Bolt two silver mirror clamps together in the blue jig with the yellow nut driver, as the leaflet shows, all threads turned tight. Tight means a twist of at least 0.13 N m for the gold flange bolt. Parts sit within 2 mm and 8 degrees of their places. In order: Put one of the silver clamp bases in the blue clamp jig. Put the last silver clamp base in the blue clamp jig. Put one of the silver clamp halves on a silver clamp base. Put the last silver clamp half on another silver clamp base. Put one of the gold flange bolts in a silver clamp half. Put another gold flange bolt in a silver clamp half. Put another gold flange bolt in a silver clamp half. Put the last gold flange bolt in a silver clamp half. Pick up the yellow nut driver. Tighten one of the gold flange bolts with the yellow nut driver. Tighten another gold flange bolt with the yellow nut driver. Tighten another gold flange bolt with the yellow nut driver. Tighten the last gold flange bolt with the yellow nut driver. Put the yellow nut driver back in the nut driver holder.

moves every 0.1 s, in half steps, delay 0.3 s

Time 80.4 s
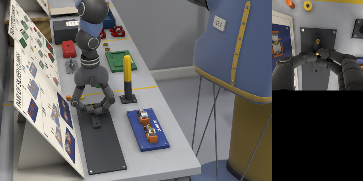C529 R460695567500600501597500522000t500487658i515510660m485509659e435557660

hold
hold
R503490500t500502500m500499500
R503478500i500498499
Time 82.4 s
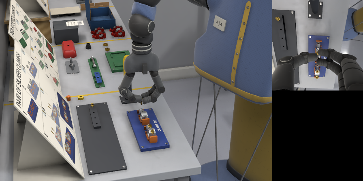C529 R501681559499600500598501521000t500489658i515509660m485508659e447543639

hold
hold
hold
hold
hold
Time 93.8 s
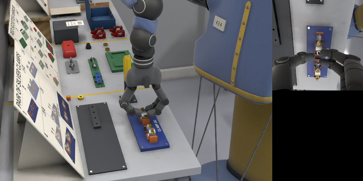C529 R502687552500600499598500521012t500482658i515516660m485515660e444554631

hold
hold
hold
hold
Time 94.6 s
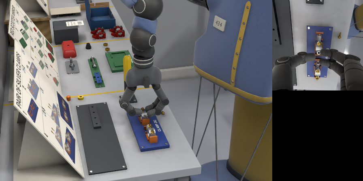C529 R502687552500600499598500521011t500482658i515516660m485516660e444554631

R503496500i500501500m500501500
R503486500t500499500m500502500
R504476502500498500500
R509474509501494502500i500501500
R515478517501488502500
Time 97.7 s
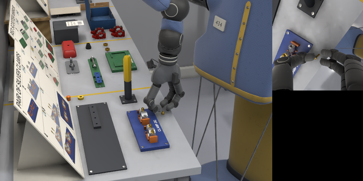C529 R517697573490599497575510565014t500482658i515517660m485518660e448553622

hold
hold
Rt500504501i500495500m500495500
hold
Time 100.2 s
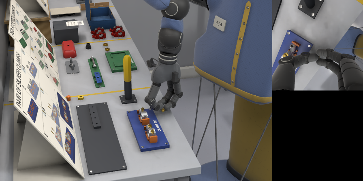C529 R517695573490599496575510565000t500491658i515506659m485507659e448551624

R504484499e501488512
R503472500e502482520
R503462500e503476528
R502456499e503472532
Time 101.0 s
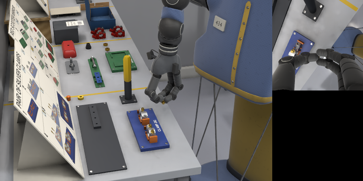C529 R517685573490599496575510565000t500491658i515506659m485507659e451543630

R477492472498528504500
R472496468498532504500
R471496467498534504500
R470496465495536504500e501502492
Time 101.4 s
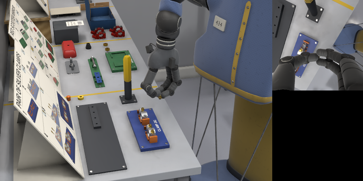C529 R514681569489599496582511555000t500491658i515506659m485507659e451541632

R471498464495536504500
R471498464496536505500
R470498465496536505500
R470496465496536505500
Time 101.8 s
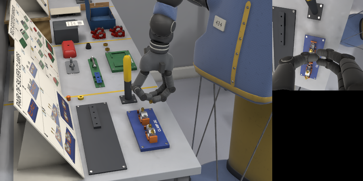C529 R507681562486599497594514532000t500491658i515506659m485507659e452541630

R470496465496536505500
R469498463495536506500e504506482
R469498463495536506500e505504484
R470496465495536504500e503508483
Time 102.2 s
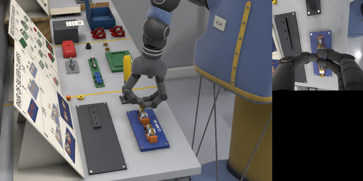C529 R499681553482598500598518502000t500491658i515506659m485507659e453543625

R470496465495536504500t500501500
R470498465496536505500
R471498464496536505500
R473496466496534505500
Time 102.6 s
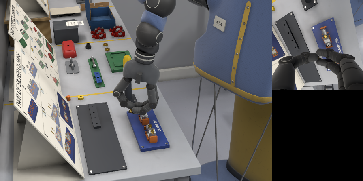C529 R492680546480598502595520474000t500491658i515506659m485507659e454544622

R472500468495530504500i500499500
R480508475497524502500e502514482
R485518483498518504500
R493530490498510504500
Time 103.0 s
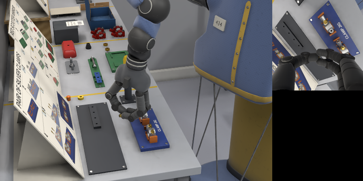C529 R485681538478598505585521451000t500491658i515506659m485507659e454547617

R499540496498504501500
R502542499
R502536499
R502526499
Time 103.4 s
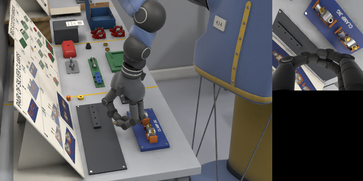C529 R483687536478597506579521443000t500491658i515505659m485507659e454551613

R503514500
R503506500
hold
hold
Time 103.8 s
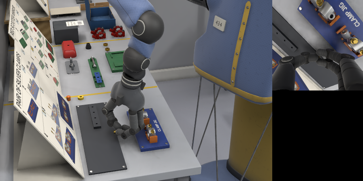C529 R483694536478597505580521443000t500491658i515505659m485507659e452556611

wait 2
R503498498500504500500
R503500498500508497500
R503504498503512493500e491514501
R503504498501516492500
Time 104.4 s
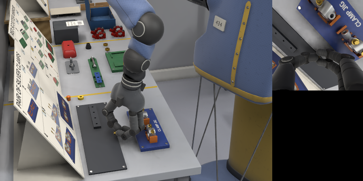C529 R483694535478597505579521442000t500491658i515505659m485507659e452556611

R503504498500518490500
R502504496502518489500t500502499
R503506498501514492500
R503506498501508494500
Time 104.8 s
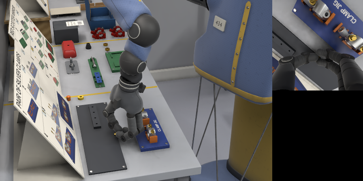C529 R483695535484598508573517434000t500491658i515505659m485507659e450559612

R502504499500504497500
R502504499
Rt500501500m500499500
Rt500499500i500501500m500501500
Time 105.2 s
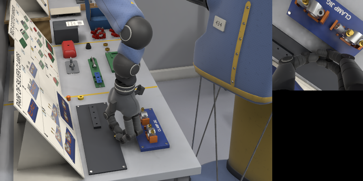C529 R483697535490599511569515429000t500491658i515505659m485507659e448562612

Rt500497500i500502500m500502500
Rt500496500i500504500m500504500
R503498500t500495500i500506500m500505500
Rt500494500i500509500m500508500
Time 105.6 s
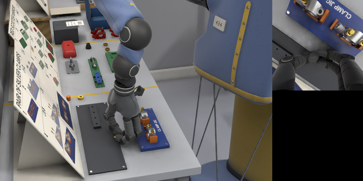C529 R483697535490599510569515429000t500490658i515506659m485508660e448563612

Rt500495500
Ri500506501
Rt500498501
hold
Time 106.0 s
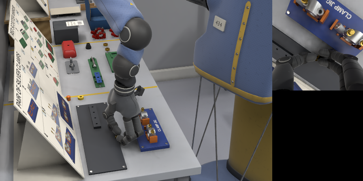C529 R483697535490599510569514429006t500484658i515513659m485514659e448563612

R503492500
R503486500
R502476499e505484506
R502470499
R504472499
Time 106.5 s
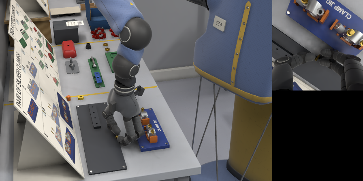C529 R484697535490599510569514429013t500482659i515517660m485517660e448562613

R504482499
R502492499
hold
hold
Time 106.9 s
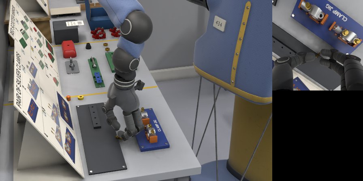C529 R484692535490599510569514429013t500482659i515517660m485517660e449559614

hold
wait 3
R503486500t500499500m500501501
R503474500
R503468500
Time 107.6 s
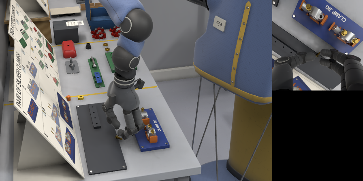C529 R484691535490599510569515429013t500482659i515517660m485517660e449558614

R502470499
R499480498498502494500
R497492500498504487500
R496498501500506483500
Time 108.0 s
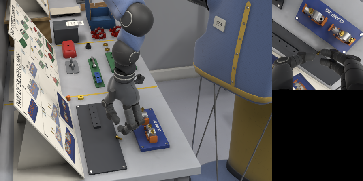C529 R484686535490599510569514429014t500481659i515517660m485517660e450555616

R494500499499508478500e472526530
R493498497498508477500
R493500497498508474500
R493502500499510471500
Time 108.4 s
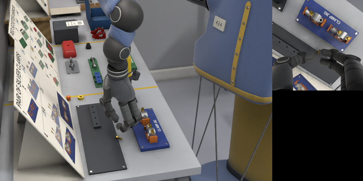C529 R483685535502599510567506426014t500481659i515517660m485517660e445559622

R492504499498512470500
R492506499498510470500
R492506499499510468500
R492510499501510470500
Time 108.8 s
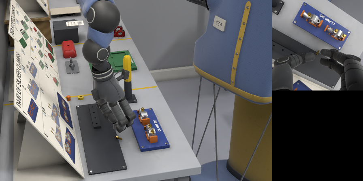C529 R481686535520598509562494422014t500481659i515517660m485517660e439565628

R493514500502510472500
R494514499500508473500
R494514499500506476500
R496514501500506480500
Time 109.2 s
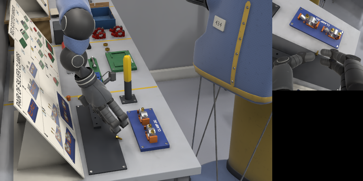C529 R480688534544589506552480417014t500481659i515517660m485517660e431579636

R497512500499506486500
hold
R502500499500500497500
hold
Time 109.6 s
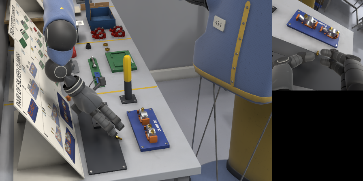C529 R479691534558582504545473415014t500481659i515517660m485517660e427588640

hold
hold
hold
hold
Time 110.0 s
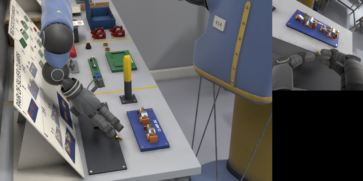C529 R478692534559581504544473415014t500481659i515517660m485517660e427589640

R504500499500502500500
R507504500e500502500
R513508501501504502500
R516510501501506502500
R514512499
R513514501500502500500
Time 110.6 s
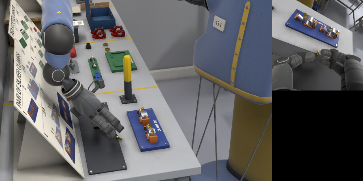C529 R480693534559581504543473414014t500481659i515517660m485517660e427589640

R510510500
R508506501
hold
R504502499
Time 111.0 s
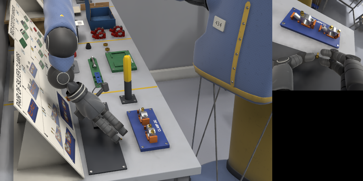C529 R482696534559581503541473413014t500481659i515517660m485517660e426592640

Rt500505500i500496500m500495500
Ri500495500
Rt500505500i500495500m500494500
Rt500504500i500495500m500494500
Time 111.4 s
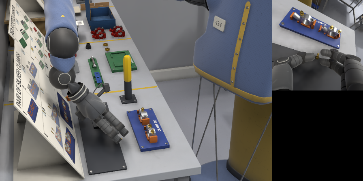C529 R482696534558581503541474413013t500482658i515517660m485517661e427592640

Rt500503500i500495500
Rt500499500i500495500m500499500
Rt500500498i500500499m500498498
Rt500502498i500500499m500496498
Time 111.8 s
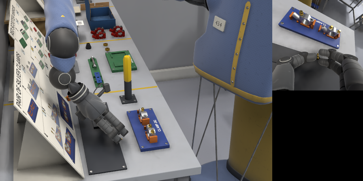C529 R482696534558581503541473413004t500486659i515511660m485514661e426592640

Rt500504499i500499499m500495499
Rm500495499
Rt500503499
hold
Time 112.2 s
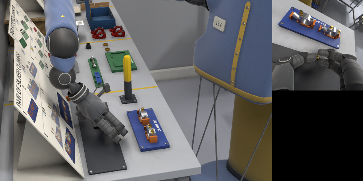C529 R482696534559581502541473413003t500486658i515509659m485513660e426593641

hold
R503500500
R503498500
R503492500
R503486500
R502484499i500501500m500496498
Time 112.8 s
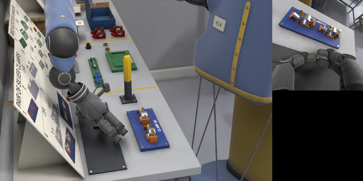C529 R482696534559581502541473413001t500487659i515507659m485514660e426592641

R502484499t500502499
R502486499
R503490500
hold
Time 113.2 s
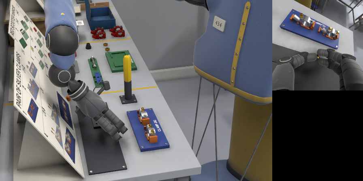C529 R482693534559581503541473413002t500487659i515508659m485513661e426591641

hold
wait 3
R502492499
R502486499
R503478500
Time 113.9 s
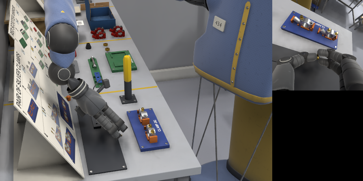C529 R482693534559581503541473413002t500487659i515508659m485513661e427591641

R503470500
R503462500
R504462502e504478505
R507466503498496504500e505472504
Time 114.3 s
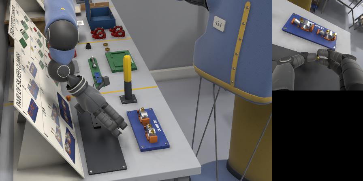C529 R482689534559581502541473413002t500487659i515508659m485513661e427590642

R512474506494492509500
R517484510492488513500
R519490513490484517500
R523494515488480518500
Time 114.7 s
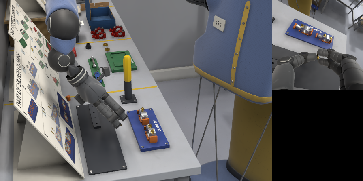C529 R483682535557582502543473414002t500487659i515508659m485513661e428585643

R525496517487480519500
R523496518486480522500
R524498520486480522500
R526496518486480522500e510466507
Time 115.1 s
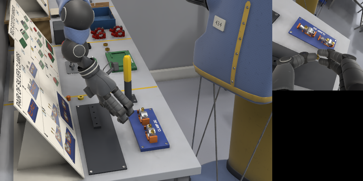C529 R486681538546589502557472423002t500487659i515508659m485513661e429578644

R526498518487480519500e510468507
R525496517487478519500
R523498518486478522500
R524496520486480522500
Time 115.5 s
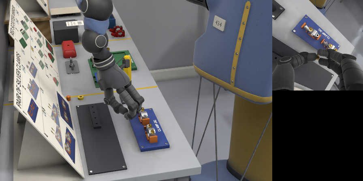C529 R490681542532595498572474435002t500487659i515508659m485513661e431571646

R525496521485480521500
R524498520485480521500
R523498518488480521500
R525498517488480521500
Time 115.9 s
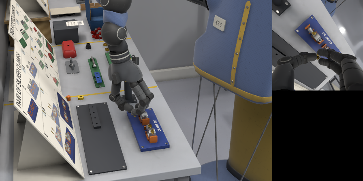C529 R495681546516598490586481452002t500487659i515508659m485513661e433564648

R526498518485480521500e511478505
R524498520485480521500
R522498521488480521500
R519500516490484517500
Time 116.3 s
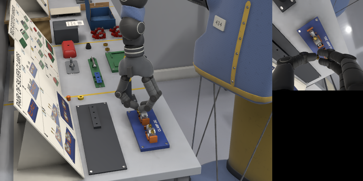C529 R499681550503598481594491467002t500487659i515508659m485513661e436559648

R515502511492488513500
R511508509494492509500
R508512504496496505500
R506512501
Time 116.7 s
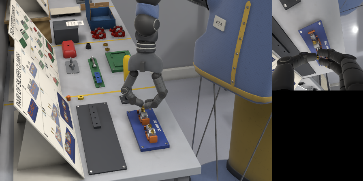C529 R502681554494596473598501480002t500487659i515508659m485513661e438556647

R503508500
hold
hold
hold
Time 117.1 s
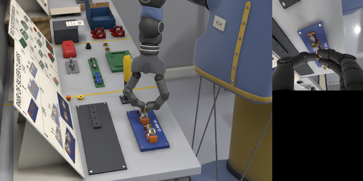C529 R503684554492595471598502481002t500487659i515508659m485513661e438557645

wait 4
R502500499
R502502499498502501500
R502504499496504501500
R502504499494504502500
R502504499
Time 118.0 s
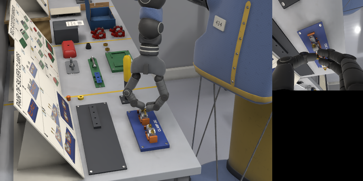C529 R503684554492595471598502481002t500487659i515508659m485513661e437557645

R503502500498502501500
R503502500
R503502500
R503502500
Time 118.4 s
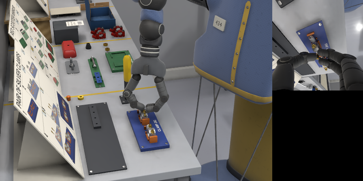C529 R503685554491594468598502479002t500487659i515508659m485513661e437559645

R503504500
hold
R503500498
Rm500499500
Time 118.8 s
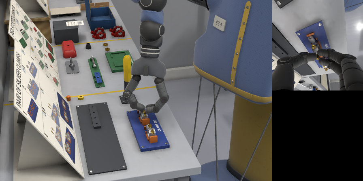C529 R503686554490594468598502478000t500488658i515508659m485512660e436559644

Rm500499500
Rt500501499i500499500
Rm500499500
Rt500502499m500499500
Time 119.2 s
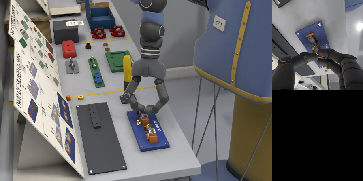C529 R503687554490594468598502478000t500488658i515508659m485510659e437560644

Ri500499500m500499500
Rm500499500
Rt500501500i500499500m500499500
Ri500499500m500499500
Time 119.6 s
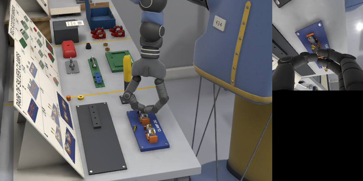C529 R503687554490594468598502478000t500490657i515507659m485509659e436560644

Rt500501500
R503496500
R503488500t500497500i500504500m500503500
R502480499500502500500t500492501i500509501m500508501e504488512
R499476496500506497500t500490502i500510501m500510501e505486516
